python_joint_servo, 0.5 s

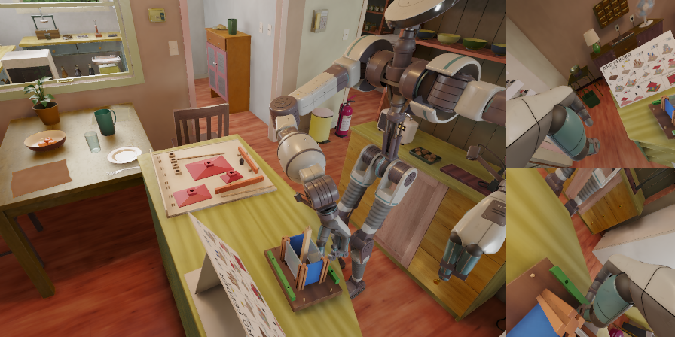R joints 83 -4 -92 72 94 -66 -116, 590 352 48, 40 39 -83, -92 10 -39, 5, tips 32 31 154, 28 58 146, 8 54 93. L joints 110 93 -89 105 -103 66 -154, 580 633 348, 0 0 -100, -98 -20 0, 15, tips 21 -33 153, 23 -83 155, 8 -54 93. Torso joints 553. Base. Camera 1108 766 822, -40 -72 -56, -88 47 2
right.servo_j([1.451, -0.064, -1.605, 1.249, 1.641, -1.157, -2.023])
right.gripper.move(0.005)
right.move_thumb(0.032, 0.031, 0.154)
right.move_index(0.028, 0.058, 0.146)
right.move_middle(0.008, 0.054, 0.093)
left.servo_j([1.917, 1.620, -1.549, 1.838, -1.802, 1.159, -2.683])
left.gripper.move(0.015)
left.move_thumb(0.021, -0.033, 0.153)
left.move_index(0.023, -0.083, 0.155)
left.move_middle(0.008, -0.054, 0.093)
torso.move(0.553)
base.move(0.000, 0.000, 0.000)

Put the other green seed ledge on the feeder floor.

right.servo_j([1.444, -0.070, -1.610, 1.238, 1.635, -1.157, -2.027])
right.gripper.move(0.006)
right.move_thumb(0.033, 0.030, 0.154)
right.move_index(0.027, 0.059, 0.146)
right.move_middle(0.008, 0.054, 0.094)
left.move_index(0.023, -0.082, 0.155)
